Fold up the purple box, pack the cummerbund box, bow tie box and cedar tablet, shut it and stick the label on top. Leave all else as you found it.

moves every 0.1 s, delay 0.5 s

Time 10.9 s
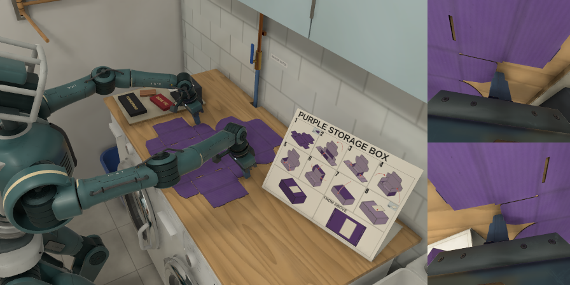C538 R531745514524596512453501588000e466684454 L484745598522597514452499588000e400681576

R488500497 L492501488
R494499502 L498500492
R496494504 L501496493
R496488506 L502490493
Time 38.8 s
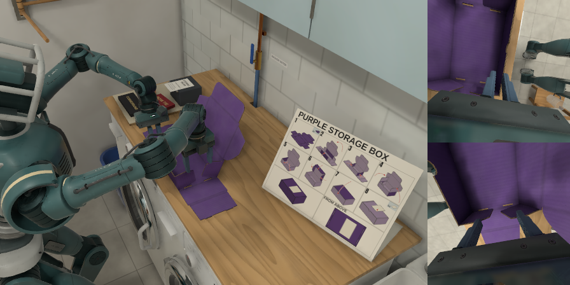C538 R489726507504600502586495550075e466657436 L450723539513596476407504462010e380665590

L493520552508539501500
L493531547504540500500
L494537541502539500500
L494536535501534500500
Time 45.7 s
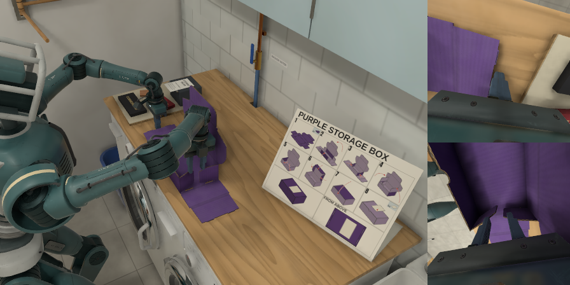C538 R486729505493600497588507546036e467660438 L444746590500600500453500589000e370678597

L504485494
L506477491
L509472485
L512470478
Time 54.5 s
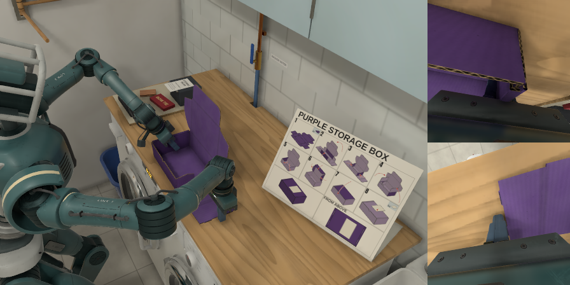C538 R507746465501600499454501589000e469673404 L466743554545586523454500589010e387668586

R494473514e498485504
R489469522
R487473525
R495493509
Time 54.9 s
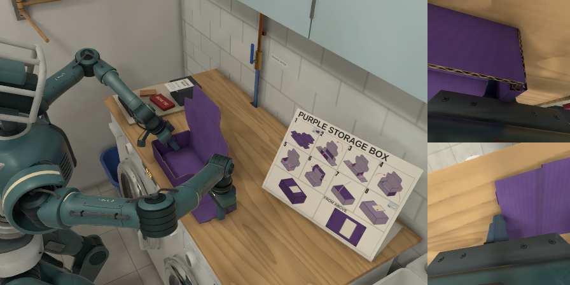C538 R506745466501600499454501589000e469673405 L466743554545586523454500589009e387668586

R506516487
R511533478 L500510501502500497500
R509537482
R506525490
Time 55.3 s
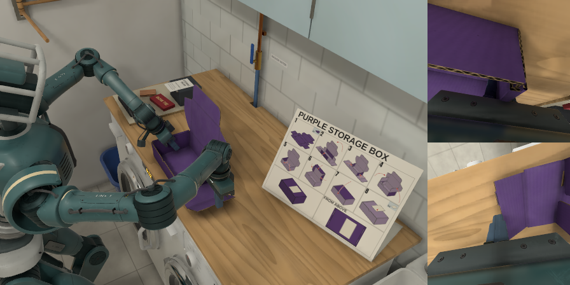C538 R504733470501600499454502589000e468668406 L466743554545586523454500589009e387668586

hold
R501501501
hold
R500501501501500501500
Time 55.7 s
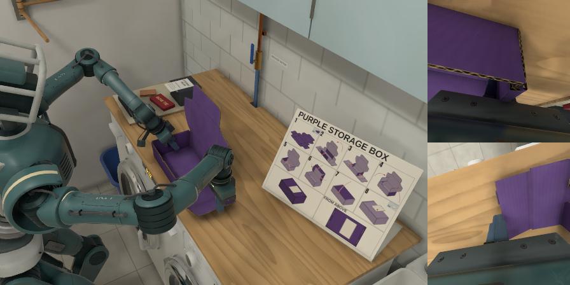C538 R506740466500600500454500589000e468670404 L466743554545586523454500589009e387668586

R497502504506500503500
R495502508512501506500
R494495509515500507500
R495484510515500507500
R494477512513500507500
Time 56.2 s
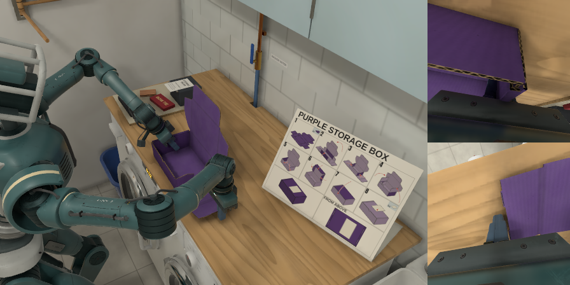C538 R507744464500600500454500589000e468673403 L466743554545586523454500589009e387668586

R493476515511500506500e498496496
R492474518506500504500e499490502
R491472520502500501510
R489470523498500499500
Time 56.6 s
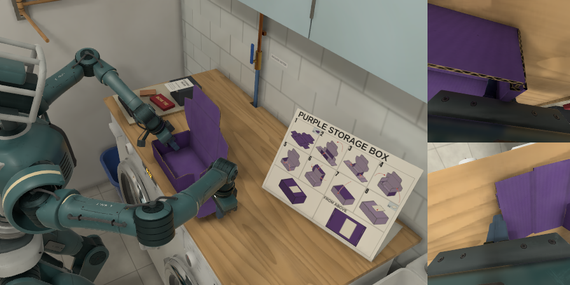C538 R505744467493599514455485588000e467675399 L466743554545586523454500589009e387668586

R489471523495500498524
R489476523495500498500
R489482523497500499521
R490489522
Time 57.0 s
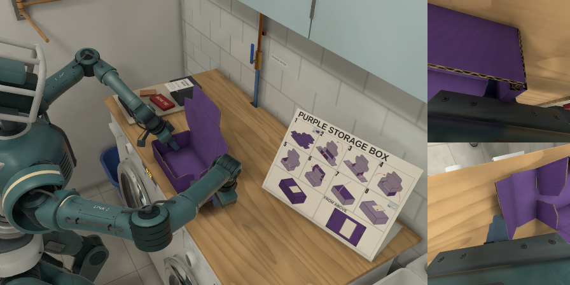C538 R502733472485595529457468584000e466674397 L466743554545586523454500589009e387668586

R490494522501499501521
R491499521503500502500
R491503519504500502521
R492508518505500503500e502503505
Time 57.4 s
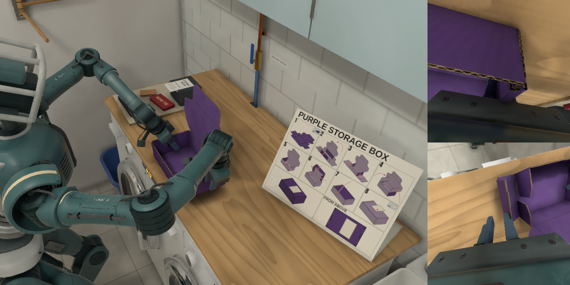C538 R497721481488596524456473586024e467667403 L466743554545586523454500589009e387668586

R492512518506500503520
R492517517506500503500
R493522516506500503512
R494524513505499503500
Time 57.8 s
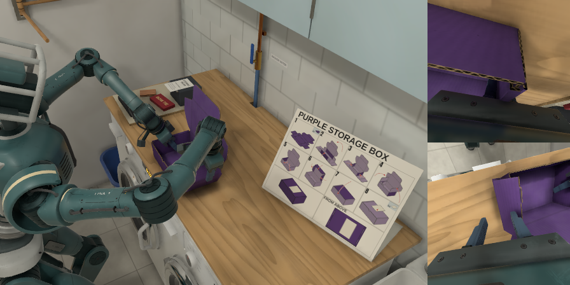C538 R493717490487596525456472585053e468666409 L466743554545586523454500589009e387668586

R496522510502500502489
R496513509499500500500
R496504509496500498482
R496500509495500497500
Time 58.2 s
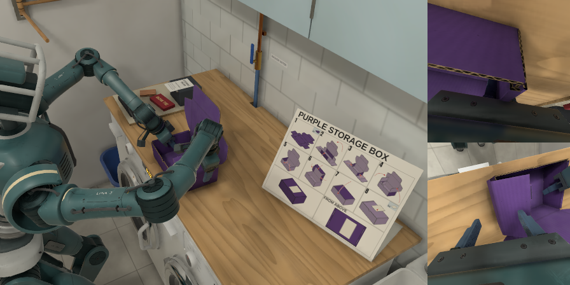C538 R489721497483593533458463583082e469668411 L466743554545586523454500589009e387668586

R496502510495499498493
R496505510495499498500
R497509508494500497500
R498514505492500496500
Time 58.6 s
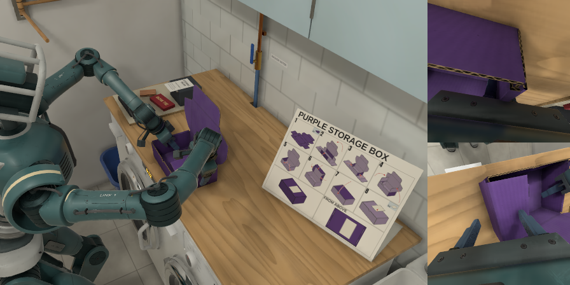C538 R487728502481591537459458581079e470672413 L466743554545586523454500589009e387668586

R500518502491500495488e499493517
R502519499490500495500e499494518
R501521499491500496483
R502520497492500497500 L501510501
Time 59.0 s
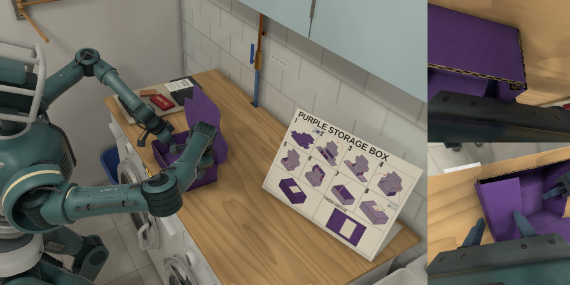C538 R485729506484594531457465583063e471670419 L466743554545586523454500589009e387668586

R501519497493499497490
R501516498493499497494
R501512498493499497465
R504506495494500498500
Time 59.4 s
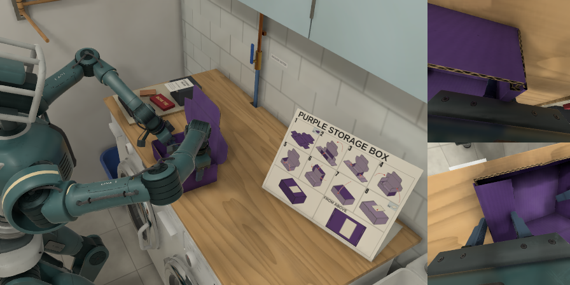C538 R485734506491598519455479587051e470667425 L466742554545586523454500589010e387668586

R505505493496500499500
R504504495
R502503498500499500500
hold
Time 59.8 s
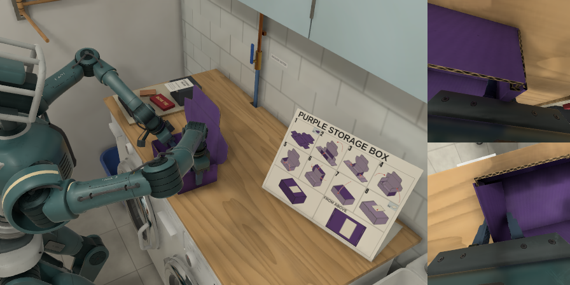C538 R486739504497600508454491589034e470667430 L466742554545586523454500589009e387668586

hold
hold
hold
hold
